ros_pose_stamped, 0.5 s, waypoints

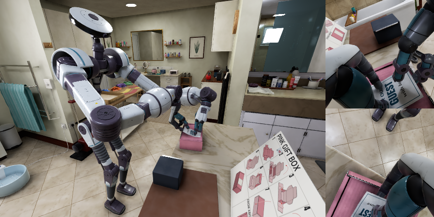R 658 8 104, 71 6 -70, -71 11 -70, 4, tips 21 40 153, 24 76 155, 9 54 93. L 727 16 90, -20 -3 -98, -13 99 0, 13, tips 22 -35 153, 23 -81 155, 9 -55 93. Base. Camera 834 -812 585, -34 86 -38, 93 36 -3
right_pose: {position: {x: 0.6575, y: 0.0076, z: 0.1044}, orientation: {x: -0.624, y: 0.680, z: -0.235, w: 0.306}}
right_gripper: {position: 0.0042}
right_thumb: {thumb_x: 0.0215, thumb_y: 0.0403, thumb_z: 0.1534}
right_index: {index_x: 0.0236, index_y: 0.0759, index_z: 0.1552}
right_middle: {middle_x: 0.0088, middle_y: 0.0540, middle_z: 0.0932}
left_pose: {position: {x: 0.7265, y: 0.0162, z: 0.0904}, orientation: {x: 0.066, y: -0.993, z: 0.007, w: 0.100}}
left_gripper: {position: 0.0127}
left_thumb: {thumb_x: 0.0218, thumb_y: -0.0349, thumb_z: 0.1532}
left_index: {index_x: 0.0229, index_y: -0.0813, index_z: 0.1553}
left_middle: {middle_x: 0.0089, middle_y: -0.0547, middle_z: 0.0934}
base: {forward: 0.0000, left: 0.0000, turn_left: 0.000}

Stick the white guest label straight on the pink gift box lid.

right_pose: {position: {x: 0.6581, y: 0.0079, z: 0.1038}, orientation: {x: -0.625, y: 0.680, z: -0.233, w: 0.304}}
right_gripper: {position: 0.0038}
right_thumb: {thumb_x: 0.0214, thumb_y: 0.0404, thumb_z: 0.1534}
right_index: {index_x: 0.0237, index_y: 0.0762, index_z: 0.1549}
right_middle: {middle_x: 0.0088, middle_y: 0.0540, middle_z: 0.0924}
left_pose: {position: {x: 0.7275, y: 0.0159, z: 0.0894}, orientation: {x: 0.065, y: -0.993, z: 0.008, w: 0.102}}
left_gripper: {position: 0.0166}
left_thumb: {thumb_x: 0.0158, thumb_y: -0.0309, thumb_z: 0.1542}
left_index: {index_x: 0.0230, index_y: -0.0802, index_z: 0.1543}
base: {forward: -0.0001, left: 0.0000, turn_left: 0.000}
